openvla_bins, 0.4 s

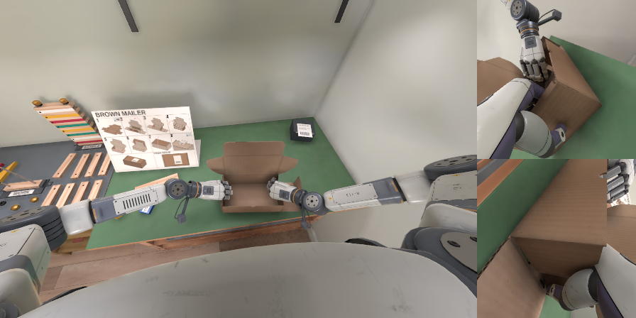R 170 132 749, 2 -18 98, -100 -4 2, 0, tips 12 36 124, 21 49 125, 3 48 123, -12 48 120, -27 48 108. L -68 164 704, 28 29 92, -96 8 27, 8, tips 16 -37 120, 21 -58 122, 4 -63 123, -12 -65 122, -27 -68 109. Base. Head -9 54. Camera 705, 0 -58 -81

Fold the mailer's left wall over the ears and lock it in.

128 128 128 128 128 128 0 128 128 128 128 128 128 128 128 128 128 128 128 128 128 128 125 130 130 127 132 127 0 128 125 127 127 134 127 128 132 127 128 132 128 128 133 128 128 128 128 128 128
